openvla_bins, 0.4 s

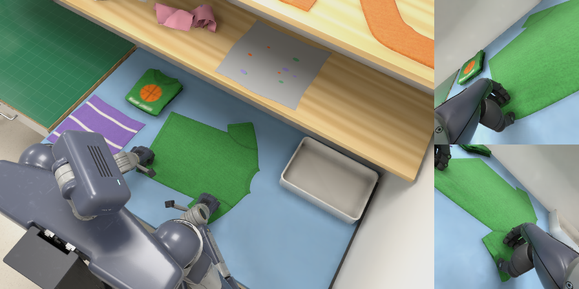R -54 248 1494, -6 51 86, 39 -78 49, 35, tips 15 23 124, 21 73 125, 4 73 125, -12 72 122, -28 73 110. L -278 87 1576, -5 51 86, -39 78 -49, 28, tips 15 -27 123, 21 -70 125, 4 -70 124, -12 -68 122, -28 -70 110. Base. Camera 2224, 6 -51 -86

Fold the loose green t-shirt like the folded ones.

129 126 129 128 128 128 1 130 148 121 128 116 125 128 119 126 128 124 128 128 124 128 129 126 129 128 128 128 23 129 113 125 128 135 127 128 132 127 128 130 128 129 131 128 128 128 128
